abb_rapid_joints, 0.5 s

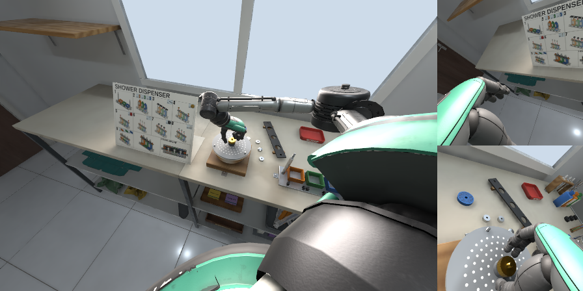R joints 73 58 -84 106 55 -113 142, 433 -335 123, 1 0 -100, -12 -99 0, 42, tips 15 19 124, 23 75 125, 6 75 125, -10 40 66, -22 39 59. L joints 89 66 -52 132 79 -100 60, 381 197 391, 0 0 -100, -100 0 0, 96, tips 15 12 123, 21 -106 124, 4 -106 125, -13 -107 122, -28 -104 102. Torso joints 357. Base. Head -32 45. Camera 83 -43 555, 58 -37 -72, -53 -85 2
T_ROB_R: MoveAbsJ [73.1,57.7,-84.5,105.8,55.3,-112.9,142.5], vmax, fine, tool0;
T_ROB_R: g_MoveTo 41.6;
T_ROB_R: Set_thumb [14.9,18.6,123.8];
T_ROB_R: Set_index [23.5,75.2,125.3];
T_ROB_R: Set_middle [6.2,75.2,125.3];
T_ROB_R: Set_ring [-9.8,39.9,66.2];
T_ROB_R: Set_little [-21.6,39.3,59.5];
T_ROB_L: MoveAbsJ [88.7,65.9,-52.2,132.5,78.8,-100.5,60.3], vmax, fine, tool0;
T_ROB_L: g_MoveTo 96.0;
T_ROB_L: Set_thumb [15.1,12.0,123.1];
T_ROB_L: Set_index [21.1,-105.7,124.2];
T_ROB_L: Set_middle [4.0,-106.2,125.3];
T_ROB_L: Set_ring [-12.5,-106.9,121.6];
T_ROB_L: Set_little [-28.1,-104.4,102.2];
Set_torso [357.2];
Set_base [0.0,0.0,0.0];
Set_head [-31.9,45.0];

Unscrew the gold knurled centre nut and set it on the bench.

T_ROB_R: MoveAbsJ [73.1,57.7,-84.5,105.7,55.4,-112.9,142.1], vmax, fine, tool0;
T_ROB_R: g_MoveTo 31.3;
T_ROB_R: Set_thumb [14.9,22.6,124.8];
T_ROB_R: Set_index [23.5,69.0,125.3];
T_ROB_R: Set_middle [6.2,69.0,125.3];
T_ROB_R: Set_ring [-9.8,39.8,66.2];
T_ROB_R: Set_little [-21.4,39.3,59.5];
